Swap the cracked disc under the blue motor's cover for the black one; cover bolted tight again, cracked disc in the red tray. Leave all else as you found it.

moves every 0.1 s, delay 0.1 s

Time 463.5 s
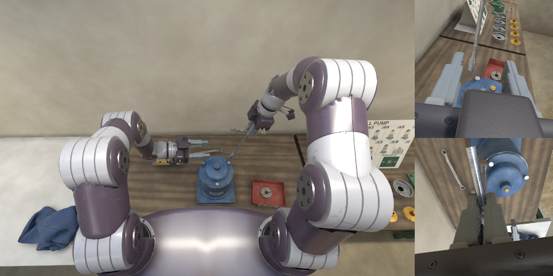C557 R541664359477597499506500400009e551561309 L502684351598517510510500401050e446609324

L501498499
R499498498
L500499499
hold
hold
R499499494500500501500
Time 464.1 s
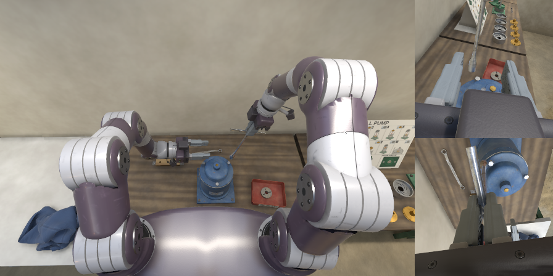C557 R541664359477597499506500400009e550561308 L503684351598517510510500401050e446609324

R497500489
R497502487
R498502488
R499503492
R499504496
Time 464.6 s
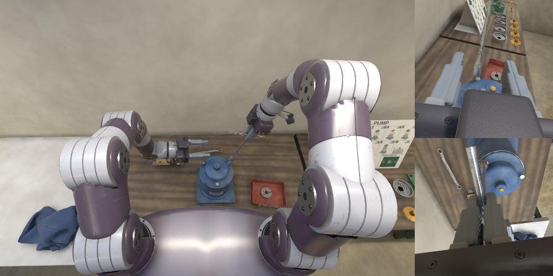C557 R540666354476597499506500400009e550560306 L503684351598517510510500401050e446609324

R499505499
R500504500
R500502499
hold
hold
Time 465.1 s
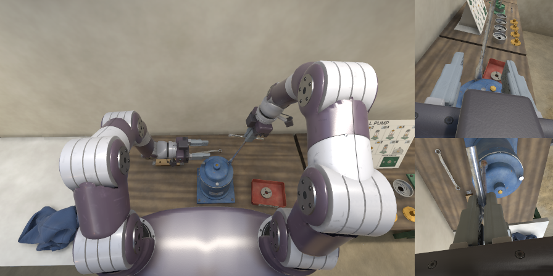C557 R539668354476597499506500400009e550561307 L503684351598517510510500401050e446609324

R499499498
R498498499
R496497499
R494497498
R494497498
